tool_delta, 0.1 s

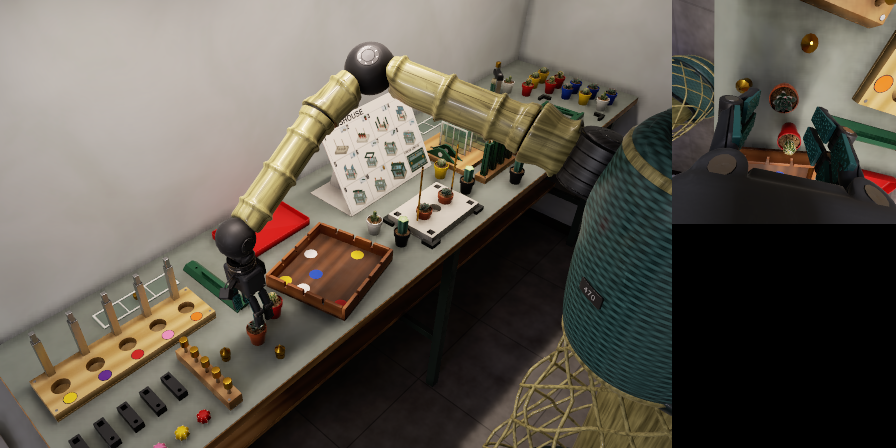R -202 1018 965, 6 100 6, -72 1 69, 68. Base. Camera 1134, 0 62 79, 100 0 0

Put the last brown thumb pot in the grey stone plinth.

R501499510500500500500 B500500500
